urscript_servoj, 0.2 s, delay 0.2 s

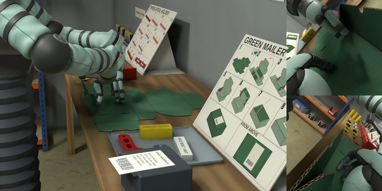R joints 46 41 -66 96 106 -55 -28, 363 -40 24, -13 11 -99, 1 99 11, 29, tips 12 11 91, 14 68 91, 5 36 62. L joints 37 28 -45 85 89 -73 -24, 436 47 13, 1 -2 -100, -11 99 -2, 81, tips 13 9 103, 18 -89 104, 4 -90 105. Torso joints 349. Base. Camera 284 -1376 446, 16 94 -29, 99 -17 0
servoj([0.7990, 0.7192, -1.1563, 1.6737, 1.8560, -0.9597, -0.4911]) # right
rq_move(164) # right
set_thumb([0.012, 0.011, 0.091]) # right
set_index([0.014, 0.068, 0.091]) # right
set_middle([0.005, 0.036, 0.062]) # right
servoj([0.6493, 0.4823, -0.7784, 1.4881, 1.5550, -1.2708, -0.4108]) # left
rq_move(0) # left
set_thumb([0.013, 0.009, 0.103]) # left
set_index([0.018, -0.089, 0.104]) # left
set_middle([0.004, -0.090, 0.105]) # left
set_torso([0.349])
set_base([0.000, 0.000, 0.0000])

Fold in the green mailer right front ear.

servoj([0.8038, 0.7142, -1.1536, 1.6617, 1.8706, -0.9691, -0.4940]) # right
set_thumb([0.013, 0.011, 0.090]) # right
servoj([0.6605, 0.4633, -0.8001, 1.4483, 1.5411, -1.2828, -0.4071]) # left
set_thumb([0.013, 0.006, 0.103]) # left
set_middle([0.005, -0.092, 0.108]) # left
set_base([0.000, 0.000, 0.0001])
